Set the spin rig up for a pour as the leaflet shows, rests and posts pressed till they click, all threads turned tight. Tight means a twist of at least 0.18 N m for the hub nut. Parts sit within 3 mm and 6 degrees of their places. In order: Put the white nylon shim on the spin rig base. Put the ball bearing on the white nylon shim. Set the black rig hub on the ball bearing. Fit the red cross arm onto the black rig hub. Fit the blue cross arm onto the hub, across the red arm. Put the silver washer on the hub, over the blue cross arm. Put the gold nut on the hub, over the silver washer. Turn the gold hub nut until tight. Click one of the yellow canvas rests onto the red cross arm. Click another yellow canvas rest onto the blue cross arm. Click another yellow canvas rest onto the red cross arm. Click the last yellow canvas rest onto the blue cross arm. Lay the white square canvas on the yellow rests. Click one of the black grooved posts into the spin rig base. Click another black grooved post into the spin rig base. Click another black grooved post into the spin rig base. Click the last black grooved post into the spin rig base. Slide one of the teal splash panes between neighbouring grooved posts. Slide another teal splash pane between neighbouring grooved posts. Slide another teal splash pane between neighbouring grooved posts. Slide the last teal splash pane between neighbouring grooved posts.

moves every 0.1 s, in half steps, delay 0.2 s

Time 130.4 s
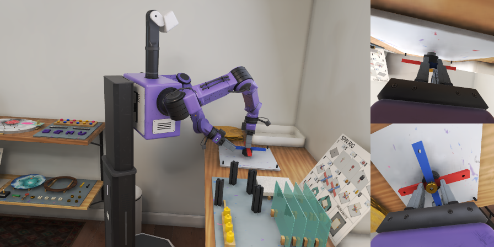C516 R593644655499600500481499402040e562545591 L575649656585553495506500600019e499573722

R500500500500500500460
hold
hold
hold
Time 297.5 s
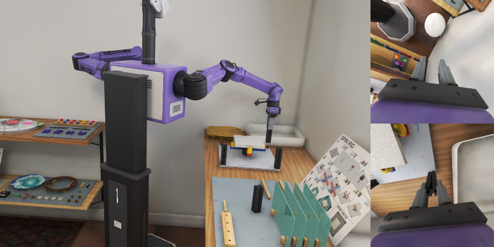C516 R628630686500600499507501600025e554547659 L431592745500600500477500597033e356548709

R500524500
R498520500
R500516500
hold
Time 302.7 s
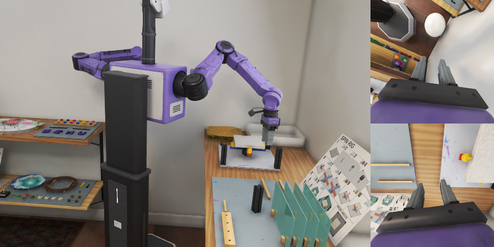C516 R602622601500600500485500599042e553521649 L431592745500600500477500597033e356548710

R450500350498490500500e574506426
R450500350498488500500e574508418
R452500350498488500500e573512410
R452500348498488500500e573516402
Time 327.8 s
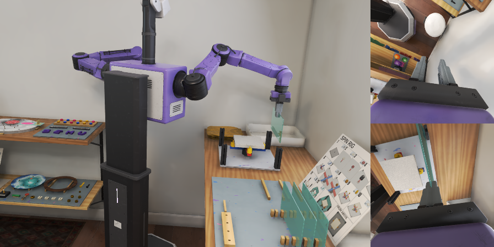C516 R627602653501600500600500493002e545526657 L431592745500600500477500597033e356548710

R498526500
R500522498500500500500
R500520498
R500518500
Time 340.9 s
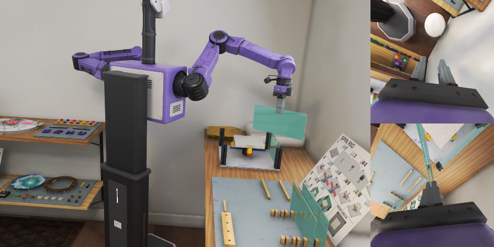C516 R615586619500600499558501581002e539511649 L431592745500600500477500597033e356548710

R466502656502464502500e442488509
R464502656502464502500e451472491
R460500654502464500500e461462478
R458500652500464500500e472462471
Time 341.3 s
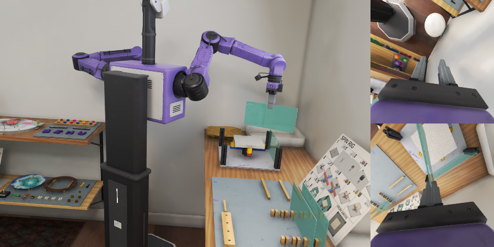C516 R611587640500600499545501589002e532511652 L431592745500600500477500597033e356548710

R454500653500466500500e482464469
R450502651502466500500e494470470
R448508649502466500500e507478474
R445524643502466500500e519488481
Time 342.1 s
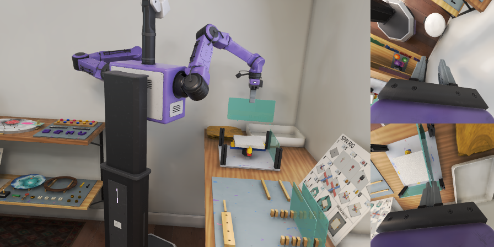C516 R596592685500600499510501600002e530504646 L431592745500600500477500597033e356548709

R493550512
R498528502
hold
R500504498
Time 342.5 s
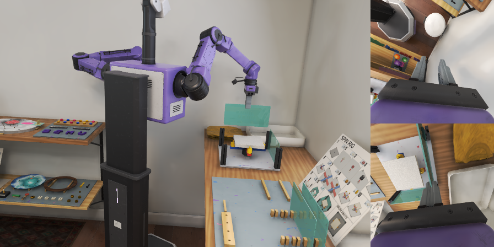C516 R594601689500600499507501600002e533506647 L431592745500600500477500597033e356548709

hold
hold
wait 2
R502508500502500500500
R506518498
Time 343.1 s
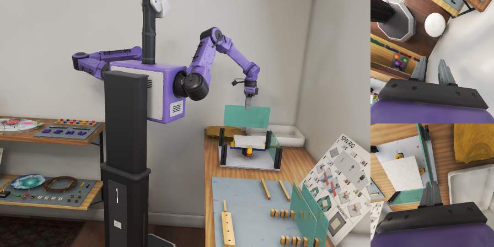C516 R594602689500600499507501600002e534506647 L431592745500600500477500597033e356548710

R506524498
R504526498
R502524500
R500522500
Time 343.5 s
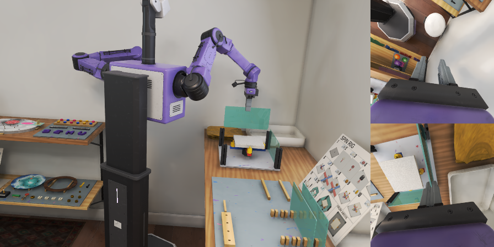C516 R595605689500600500507500600002e535507648 L431592745500600500477500597033e356548709

R500518500
R500518500
R500516500
R500514500
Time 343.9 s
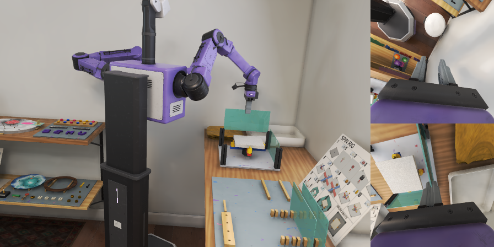C516 R595608689500600500507500600002e536509649 L431592745500600500477500597033e356548710

hold
hold
hold
hold
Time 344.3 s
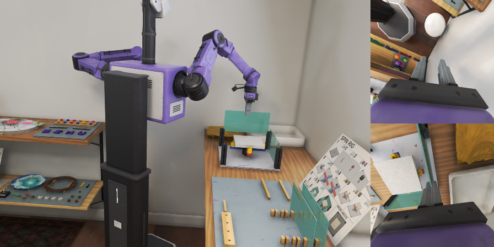C516 R595610689500600500507500600002e536509649 L431592745500600500477500597033e356548710

R500512500
R500526500
R500546500
R500560500
R498568498
R498572498
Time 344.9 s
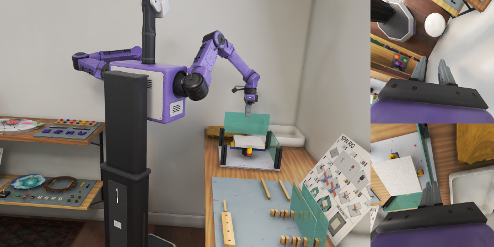C516 R595614689500600500507500600002e538512651 L431592745500600500477500597033e356548710

R498572498
R500570500
R500558500
R500546500
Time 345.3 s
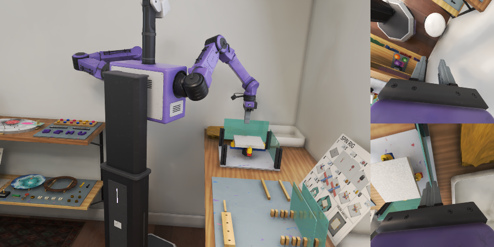C516 R595624689500600500506500600002e540516653 L431592745500600500477500597033e356548709

R500532500
R500522500
R498514500
hold
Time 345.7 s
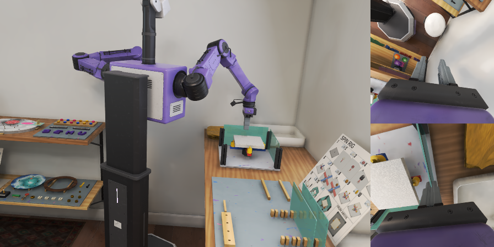C516 R595632689500600500507500600002e543521655 L431592745500600500477500597033e356548709

hold
hold
R500508500500500500518
hold
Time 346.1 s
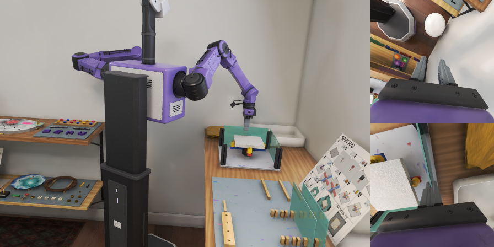C516 R595633689500600500507500600002e543521655 L431592745500600500477500597033e356548710

hold
hold
R498496498
R498482498
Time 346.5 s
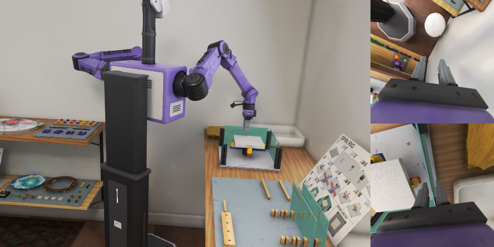C516 R595634689500600500507500600020e543521655 L431592745500600500477500597033e356548709

R500464498
R500438498e477468489
R501418490500502500500
R502418460500508500500
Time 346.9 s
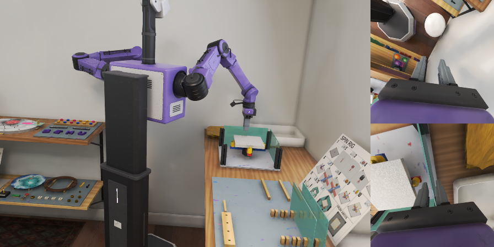C516 R595630689500600500507500600020e542519654 L431592745500600500477500597033e356548709

R504430424500518500500
R506456386498526502500
R509476361500532502500
R510492345498534502500
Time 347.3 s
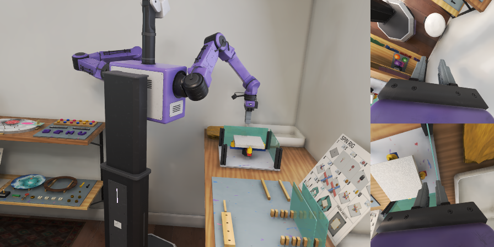C516 R595619683500600501511499599020e539512651 L431592745500600500477500597033e356548710

R510498341500536500500
R508500339498536500500
R508500339498536500500e517470449
R507502337498536500500e521474449
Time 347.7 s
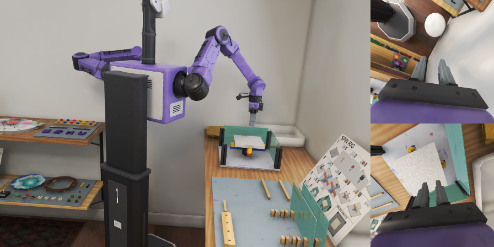C516 R598617657500600501531499595020e540503640 L431592745500600500477500597033e356548710

R508502339500536500500e525478447
R508502339500536500500
R508502339498536500500
R507500337498536502500
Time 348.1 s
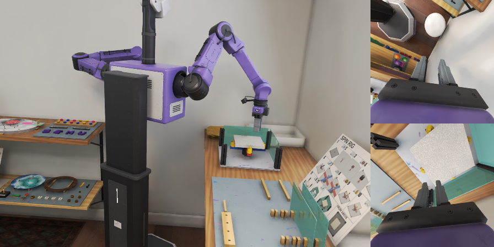C516 R599618633500600501548499588020e544499632 L431592745500600500477500597033e356548710

R509500337498536500500
R509500337498536500500
R510502339498536500500
R510502339498536500500
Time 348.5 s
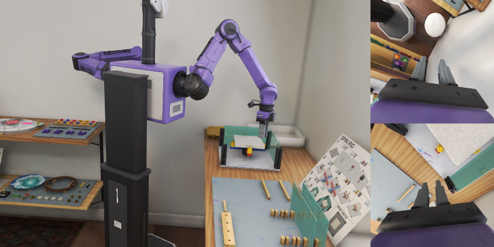C516 R601617612500600501562499579020e548497624 L431592745500600500477500597033e356548709

R509502337498536500500
R509500337498536500500
R509500337498536500500
R509500337498538500500
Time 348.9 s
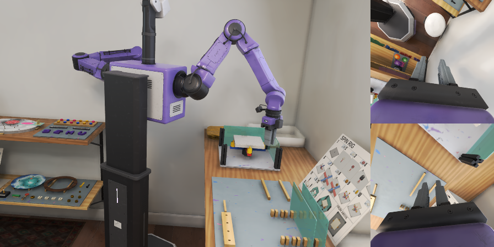C516 R603618585500600501577500564020e556498611 L431592745500600500477500597033e356548709

R509500335498538500500e542530432
R509500335498538500500e549540443
R511498335498536500500e549546443
R511498337498536500500e553554443
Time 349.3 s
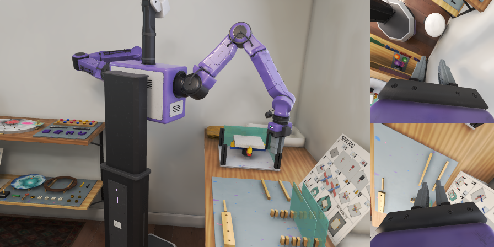C516 R604618561499600501588500547020e563502600 L431592745500600500477500597033e356548709

R511498337498536500500e551558439
R509500337498536500500e551568437
R509500337498536498500e546574431
R509500337498536498500e540580422
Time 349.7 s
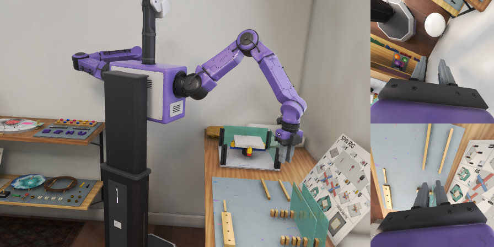C516 R606618537499600501595501530020e571510591 L431592745500600500477500597033e356548709

R509500337498536498500e536590418
R509502337498536500500e530602414
R510506341498534500500e521612411
R509520361498530500500e514618415
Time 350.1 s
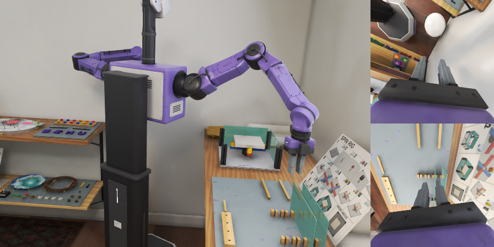C516 R608618512499600501599500511020e577523579 L431592745500600500477500597033e356548709

R506534388498524498500e506612422
R504544426498516498500e499586444
R504540458
R503528484498504498500
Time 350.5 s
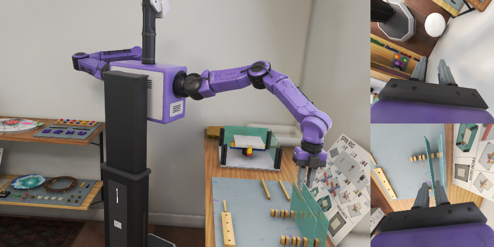C516 R609622493499600501600501497020e579540566 L431592745500600500477500597033e356548709

hold
R502506500
hold
hold
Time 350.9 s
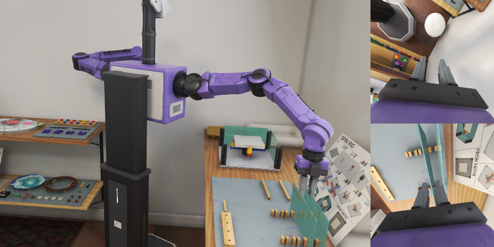C516 R609625491500600500600500495020e579544564 L431592745500600500477500597033e356548709

hold
R500500500
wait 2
R498512500500500500503
R496524498
R496538498
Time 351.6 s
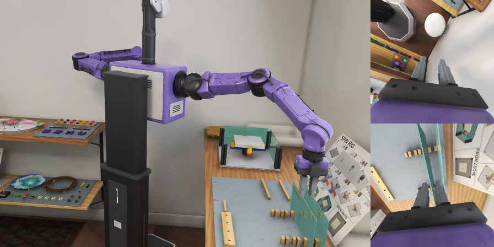C516 R609626491500600500600500495023e579544564 L431592745500600500477500597033e356548710

R498542500
R498538500
R500530500
hold
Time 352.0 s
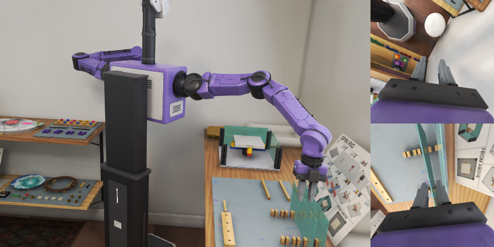C516 R609631491500600500600500495023e578546563 L431592745500600500477500597033e356548710

hold
hold
hold
hold
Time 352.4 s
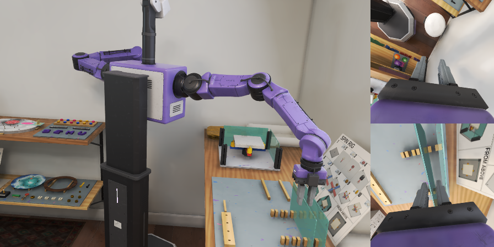C516 R609634491500600500600500495023e578547562 L431592745500600500477500597033e356548710

R500500500500500500477
hold
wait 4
Re496492496
R500498500
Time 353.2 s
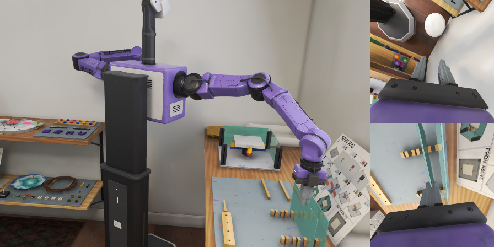C516 R609634491500600500600500495002e578547562 L431592745500600500477500597033e356548710

R500484500
R500466500e496474502
R498436500e496460508
R498410500
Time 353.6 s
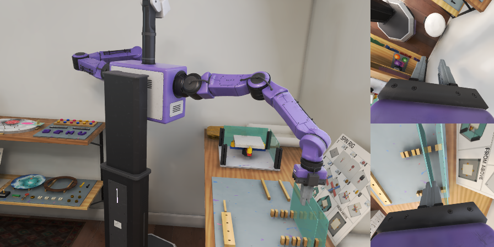C516 R609632491500600500600500495002e578546562 L431592745500600500477500597033e356548710

R498382500
R500362502
R502356508500498500500
R509360520500494500500
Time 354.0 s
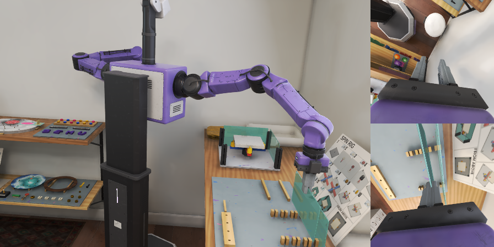C516 R609617491500600500600500495002e577537564 L431592745500600500477500597033e356548710

R521382551500482500500
R533408586500472500500
R540440618500460500500
R545464640500454502500e506440610
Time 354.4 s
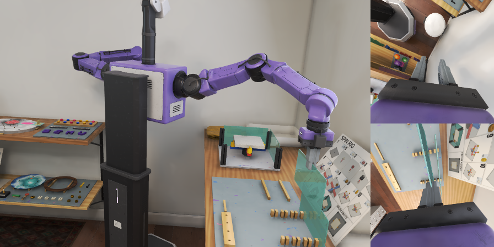C516 R611598496501600500600499501002e576526571 L431592745500600500477500597033e356548710

R542484650502450502500e504452614
R538494656502450502500
R530500657502448502500
R522502659502448502500
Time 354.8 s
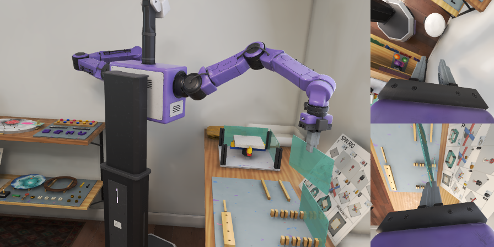C516 R617593517500600500597500525002e576518588 L431592745500600500477500597033e356548710

R514500659500448502500
R508500660500448500500e466466612
R500500660500448500500e458470612
R492502661502448500500e452472609
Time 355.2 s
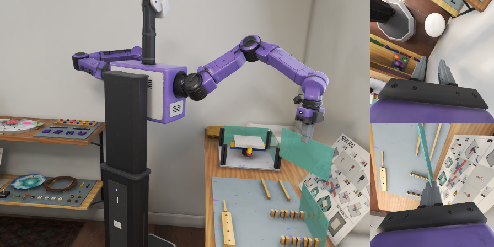C516 R620593541500600499587500550002e572512605 L431592745500600500477500597033e356548709

R484502659502450502500
R478502657502450502500
R468500656500450502500
R462500654500448502500e419480590
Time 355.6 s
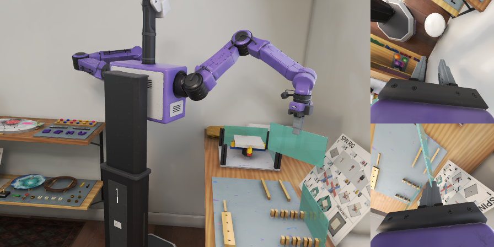C516 R619594565500600500571500571002e564507621 L431592745500600500477500597033e356548710

R452500653500448502500e410482587
R446502651502448502500e404486581
R438504647502450500500e398488573
R429508642502450500500e391490566
